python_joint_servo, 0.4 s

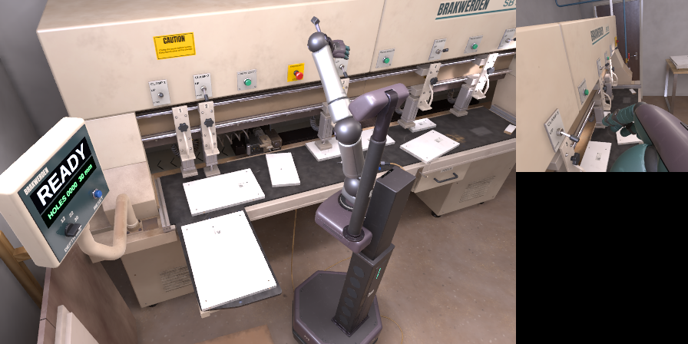R joints -82 22 -116 55 -24 88 93, 409 -137 745, 59 -42 -69, -44 -88 16, 96, tips 15 -12 123, 21 106 124, 4 106 125, -13 107 122, -28 104 102. Torso joints 785. Base. Camera -532 1078 1327, 59 -50 -64, -65 -76 0
arm.servo_j([-1.434, 0.380, -2.026, 0.955, -0.412, 1.541, 1.615])
arm.gripper.move(0.096)
arm.move_thumb(0.015, -0.012, 0.123)
arm.move_index(0.021, 0.106, 0.124)
arm.move_middle(0.004, 0.106, 0.125)
arm.move_ring(-0.013, 0.107, 0.122)
arm.move_little(-0.028, 0.104, 0.102)
torso.move(0.785)
base.move(0.000, 0.000, 0.000)

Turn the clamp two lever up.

arm.servo_j([-1.110, 0.350, -1.592, 0.664, -0.271, 1.707, 1.369])
